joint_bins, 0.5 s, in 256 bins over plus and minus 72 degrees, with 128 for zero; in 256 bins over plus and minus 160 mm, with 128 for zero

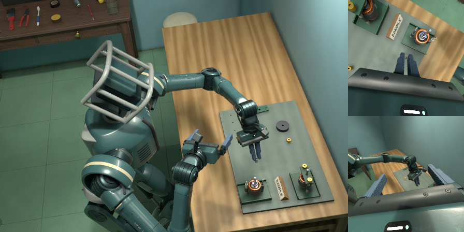R joints 60 29 -14 123 -86 78 -11, 384 -49 432, 22 94 -25, 96 -17 21, 110. L joints 65 38 -59 100 -106 82 -3, 519 107 131, 24 -36 -90, -84 -55 0, 10. Torso joints 361. Base. Camera 596 -992 1635, -22 63 -75, 97 23 -10

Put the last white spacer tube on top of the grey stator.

128 128 128 128 128 128 128 255 136 108 125 103 134 130 105 16 128 128 128 128
